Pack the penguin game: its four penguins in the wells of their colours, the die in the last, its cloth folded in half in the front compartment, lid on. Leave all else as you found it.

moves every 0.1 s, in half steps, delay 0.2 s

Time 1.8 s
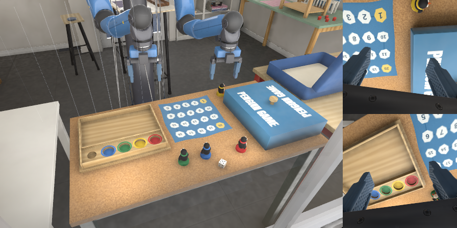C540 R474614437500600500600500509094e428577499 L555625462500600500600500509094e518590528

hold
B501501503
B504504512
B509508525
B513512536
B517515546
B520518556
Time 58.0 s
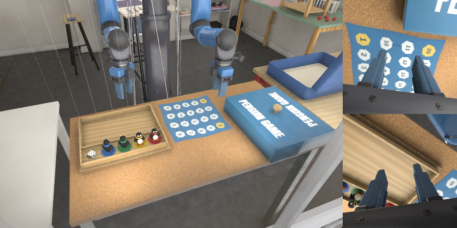C540 R456636442499600493539507592045e428593518 L550637450501600500530500405045e534593526

R572500486504464500500
R572502485504464500500
R572502486503464499500
R573502484503464499500
R573502484504466502500
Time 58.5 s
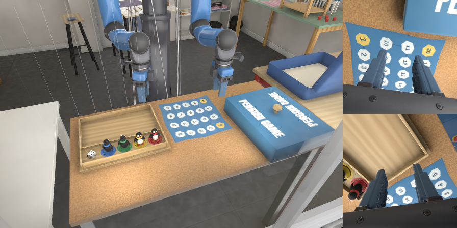C540 R474636438500600496508503600045e436591507 L550637450501600500530500405045e534593526

R570500485504466502500
R565500487503468499500
R550500489503474499500
R534500493500482500500
R516500498500492500500
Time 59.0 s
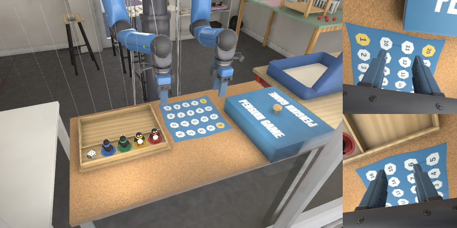C540 R493637434500600500476500597045e446586497 L550637449501600500530500405045e534593526

R504500500501498498500
hold
hold
R500514500 L497514501
R501532503 L497532501501500503500
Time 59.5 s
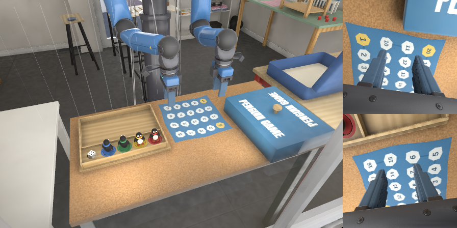C540 R497637433500600500470500595045e448586496 L550637450501600500530500405045e534593526

R501548503500498500500 L495550502
R502560501 L492560503500498500500
R502568501 L492566503
R501568503497498501500 L495568502
R501558503 L497558503499500502500
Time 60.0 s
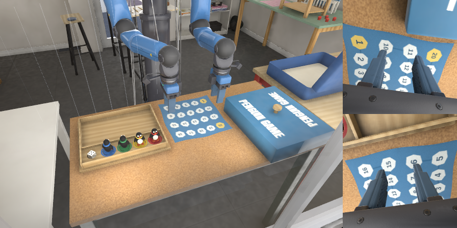C540 R497652434500600501469499595045e448585496 L548651450500600501531501405045e533593528

R502544501 L497544501
R502530501 L500530500
R500520500 L500520500
R500516500 L500514500
R500512500500500500488 L500512500500500500488
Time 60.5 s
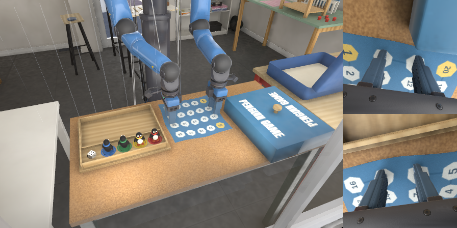C540 R497663434499600500469500595045e449585495 L548662450499600501531501405045e533593528

L498508499
R502506501501500498490 L498504499500500500475
R502506501501500498490 L498502499
R502506501500500500490 L496502498500500500490
R504506502500500500490 L496504498500500500490
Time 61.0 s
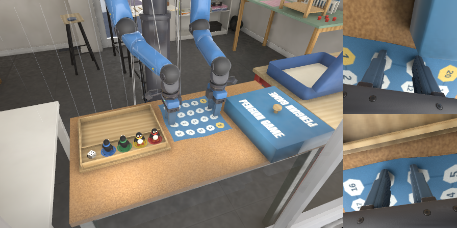C540 R497664434500600500469500595034e450584494 L548664450499600500531500405033e533593527

R504506502500500500490 L496502498500500500490
R504506502500500500490 L496502498500500500490
R504506502501500498490 L496502498501500503490
R502506501501500498492 L498502499501500503490
R502506501500500500493 L500504500500500500495
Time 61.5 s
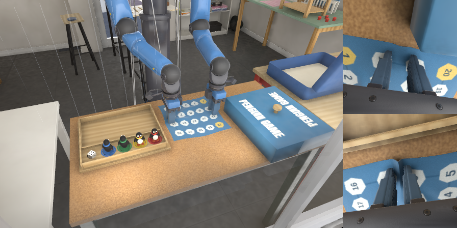C540 R498664434499600500469500595013e450584494 L547664450500600500531500405016e533593527

L500502500500500500495
L500502500500500500493
hold
L502502501500500500495
hold
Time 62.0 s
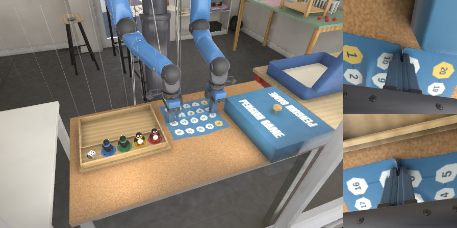C540 R498664434499600500469500595003e450584494 L547664450500600500531500405003e533593528

hold
R500480500495500498500 L502476501496500498500
R500450500491500496500 L503446499490500498500
R500420500485500494495 L503418499485500495500
R497400501482500492500 L501400503483500495500
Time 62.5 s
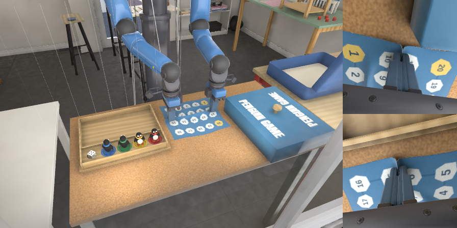C540 R498659434501600496469504595003e448586497 L547659450500600496531496405002e533593531

R497392501481500494500 L501392503481500494500
R496390500481500494500 L499390502481500494500
R484396497479500493500 L487396499479500493500
R466406494479500493500 L469406495479498493500
R440434493488500497500 L441432494
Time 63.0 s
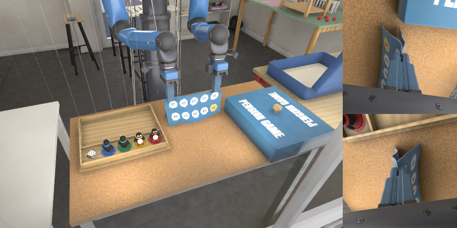C540 R497630434508597477469524592002e441590506 L546630450506597477530477408002e531593540

R415462494 L417460494496500498500
R403484493 L407484494
R401496492 L403496493
R403500493499500502500 L401500492
R404500491 L403502493
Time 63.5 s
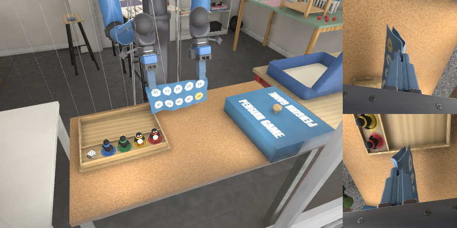C540 R472621432510596473470529591002e432592513 L522620448509596472530471409002e534593537

R404500491 L403500493500498500500
R403500493499500502500 L403500493
R403500493 L402500494
R402500490 L400500494
R401500492499500502500 L400500494
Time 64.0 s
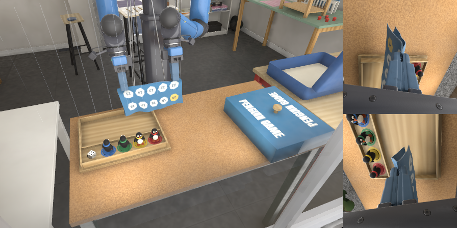C540 R448621429510596473469529591002e426593518 L498620446509596472531470410002e530593526

R403500493 L402500494
R406500491 L405500493502498501500
R409498493499500502500 L407500492
R426498494 L425500496
R448500495 L447500496
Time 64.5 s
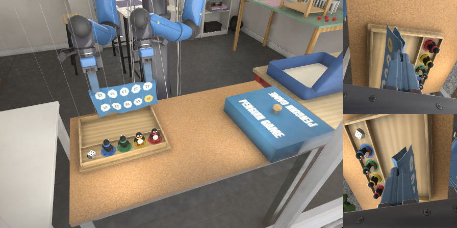C540 R422621427510596472469530590002e424593518 L471620444509596473532471410002e517591515

R475500498 L472500499
R494498499
hold
hold
hold
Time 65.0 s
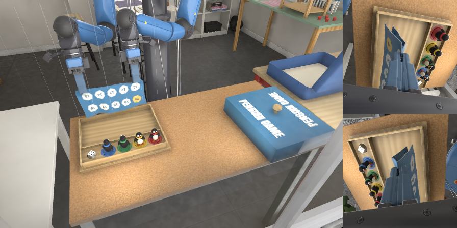C540 R415620426510596472469529590002e423593516 L464620443509596473532471410002e513589512

hold
hold
hold
hold
hold
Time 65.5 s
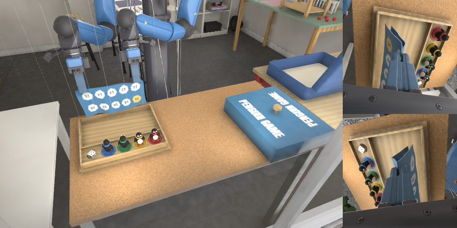C540 R415621426510596472469529590002e423593516 L464620443509596473532471410002e513589512

hold
hold
hold
hold
R498526504504500502500 L498526504502500501500
R498552505507498503500 L500554504505500502500
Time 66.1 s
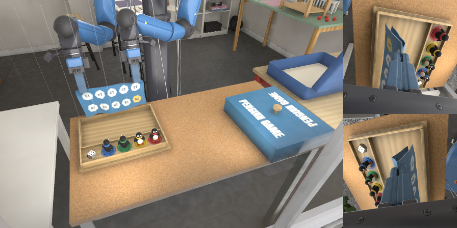C540 R415621426510596472469529590002e423593516 L464620443509596473532471410002e513589512

R501568498509498504500 L503568497508500501500
R505570485511500505500 L506572485512500503500
R511564465511500505500 L510568467513500506500
R517556451513500506500 L516560453513500506500
R519552447513500506500 L519552447513500506500
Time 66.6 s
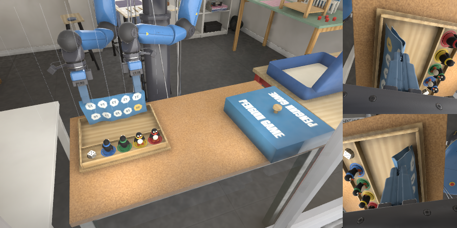C540 R415636425507598481467521592002e423592512 L465635442507598480532479408002e514589510

R517548446514500504500 L520550445513500506500
R516542453514500504500 L517546451514500504500
R514538458513500506500 L515540456515500505500
R512532464511500505500 L514532463513500506500
R510526472510500502516 L513526471509500504516
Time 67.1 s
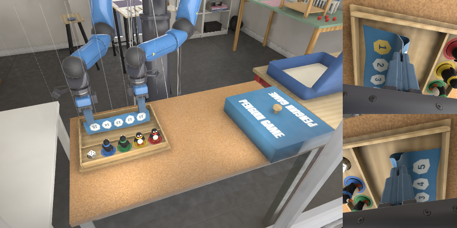C540 R420650411502600494466506594002e423587492 L469650428503600494533493406002e511584497

R507514484506500501500 L507514484505500502500
L503502493
R498496499 L501498498
R500496500
R501498498 L501498498
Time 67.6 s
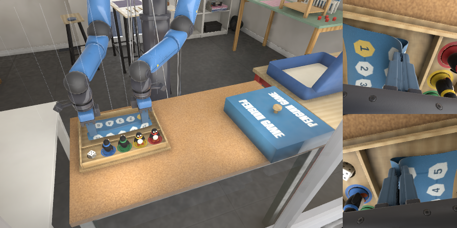C540 R422655405501600500466500594018e424584484 L471654422500600500533500406018e510581491

R502500495 L501500494
R505500485 L505500483
R509498474 L509498474
R512494468 L511494470
R511488470 L511488470
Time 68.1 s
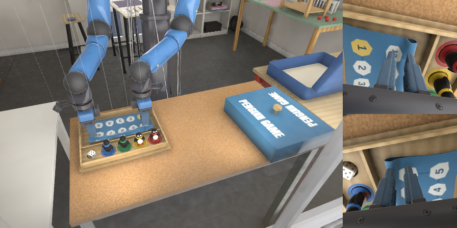C540 R423655403501600500466500594018e424582480 L472654420500600500533500406018e510579488

R508470482496500500500 L506472481495500498500
R502452496490500498500 L500452496491500496500
R499440508486500496500 L498440510489500495500
R496438514487500494500 L498438514486500496500
R497452512491500496500 L498452510489500495500
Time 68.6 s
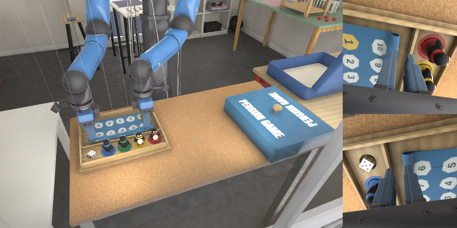C540 R425645398502600494466506594018e424582481 L474645415502600494533494406018e510580489

R498468505495500498500 L498468505495500498500
R498486499 L499486502498500499500
hold
R500500500
L500498500
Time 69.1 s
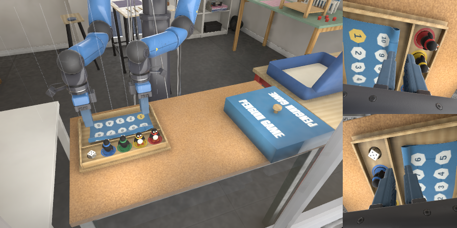C540 R424637399504599489466512593018e424584485 L473637417504599488533488406018e511582493

hold
hold
R499500502
R499500502
hold
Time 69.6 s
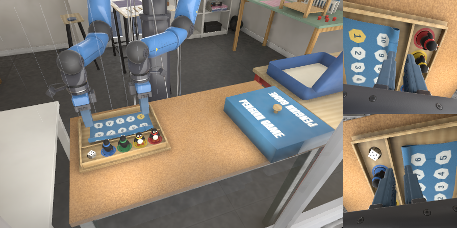C540 R424637399504599489466512593018e424584485 L473637416504599489533488406018e511582492

L499498502
hold
hold
R496478494500500500540 L525498502499492502540
R489456484500500500540 L550498505499482502540
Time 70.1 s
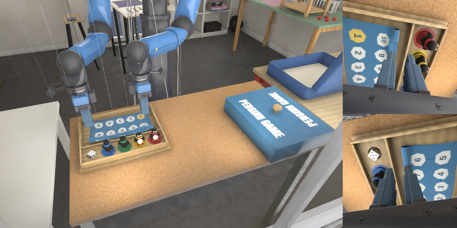C540 R424637400504599489466512593018e424584486 L473637417504599489533488406018e511582493

R487434475500500500540 L574498506497474503540
R485420469500500500540 L591498507497468503540
R483416469500500500540 L599498508498466505538
R482420472500500500540 L600496506498466505500
R485438478500500500528 L600496506497464503500
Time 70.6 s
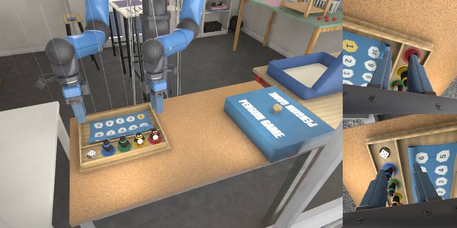C540 R421622394504599489466512593058e422580477 L491636418503599487553487416044e521587500

R491460485 L599496508497464503500
R494480493 L599496508497466503500
L599496508497466503500
L599496508498464504500
R502500501 L599496508498464504500
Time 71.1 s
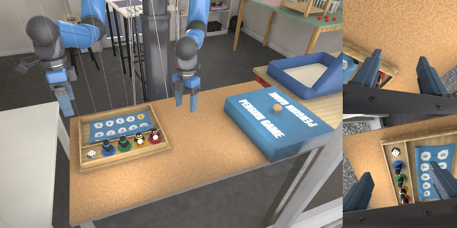C540 R418609389504599489467512593093e421576471 L519635420504599485578488439060e530590507

L600496506497466503500
L600498506497466503500
L599496508496464505500
L599496508496464505500
L599496508497466503500
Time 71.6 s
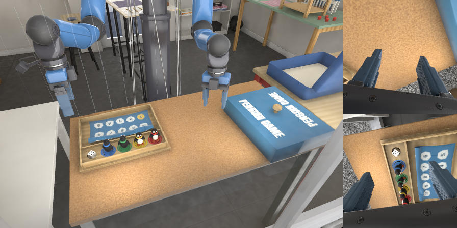C540 R418610389504599489466512593093e421576472 L547634423504599484595491469060e536591510

L600496506498466504500
R500500500 L600496506498464504500
L600496506497464503500
L599496508497466503500
L599494508497466503500
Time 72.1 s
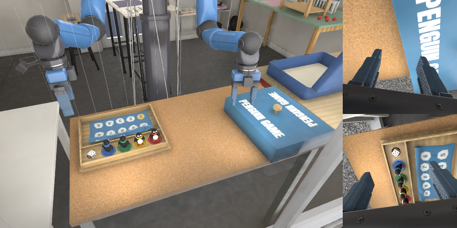C540 R418610389504599489466512593093e421576472 L574633425505598483600495503060e543590508

L594496509497466503500
L589496506497468503500
L570496504499476502500
L548496506499484502500
L523498503500492500500
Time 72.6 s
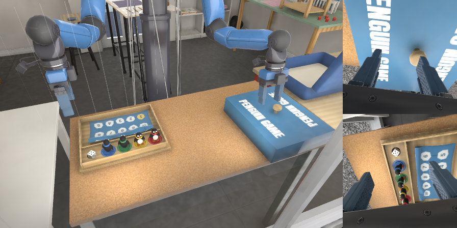C540 R418610389504599489466512593093e421576472 L600632427507598481594500534060e552587503

L506498501
hold
hold
hold
hold
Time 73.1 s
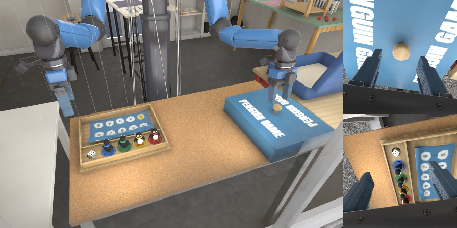C540 R418610389504599489466512593093e421576472 L605632428508598482592500538060e554586502

hold
R501500498 L500502500
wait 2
L500498500
hold
L501512498
L505534498497498501500
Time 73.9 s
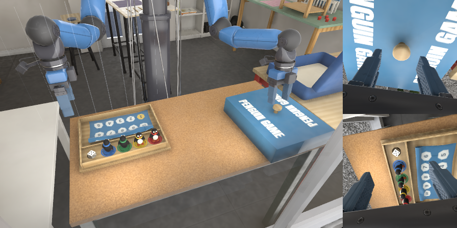C540 R418610389504599489466512593093e421576471 L605632427508598482592500538060e554586502

L508544497
L506542496500500500500
L502528496
hold
L500502500
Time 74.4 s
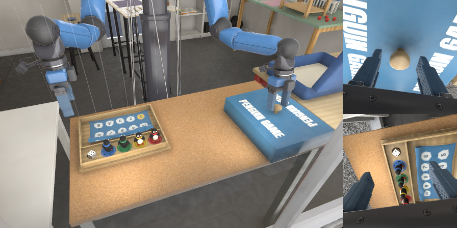C540 R418610389504599489466512593093e421576471 L606642426507598481592500539060e554586502

L500500500500500500460
L500498500500500500460
L500498500500500500460
hold
L499500502500500500460
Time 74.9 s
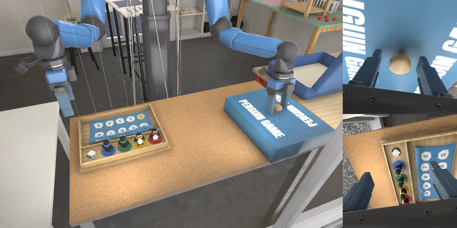C540 R418610389504599489466512593093e421576471 L606642426507598481592500539056e554586501

L499500502500500500465
hold
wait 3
L499474502
L499446502
R499498502 L499416497
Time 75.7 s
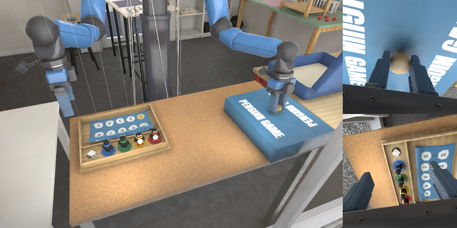C540 R418610389504599489466512593093e421576471 L606642427507598482592500539033e554586502

L492402499498502499500
L460418496498512499500
L427446492500522500500
L406474490500526500500
L398488488500528500500
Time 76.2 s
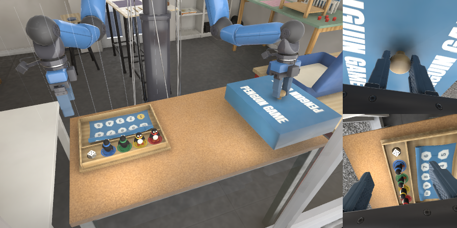C540 R418610389504599489466512593093e421576471 L600622426506598481594500533033e552586501

L393496490500530500500
L393496490499532502500
L395496491499532502500
L395496491500530500500
L395496491500530500500
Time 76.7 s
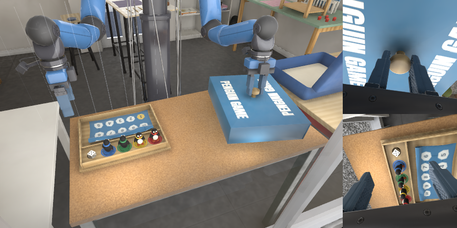C540 R418610389504599489466512593093e421576471 L569620422500598480600500502033e542589505

L393496490499530502500
L393496490499530502500
L395496491499530502500
L397496492499530502500
L395496491500530500500
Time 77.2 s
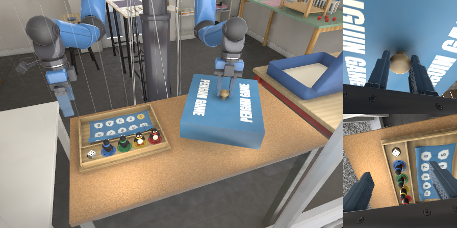C540 R418610389504599489466512593093e421576471 L539620419494598481596500473033e535590505

L395496491500530500500
L395496491499530502500
L395496491497530501500
L395494491498530499500
L397494492500530500500
